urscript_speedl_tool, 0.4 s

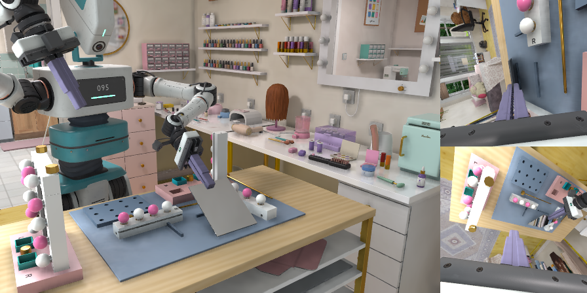R -325 136 866, 43 90 -3, 60 -26 76, 0. L -30 405 1050, 49 53 -69, -31 85 43, 3. Base. Camera 503, 0 27 96, 100 -1 0

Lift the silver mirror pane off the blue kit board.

speedl(in_tool([0.000, 0.000, 0.000, 0.00, 0.00, 0.00]), a=5) # right
rq_move(254) # right
speedl(in_tool([-0.075, -0.151, -0.125, 0.00, -0.15, -0.27]), a=5) # left
rq_move(255) # left
set_base([0.000, 0.000, 0.000])
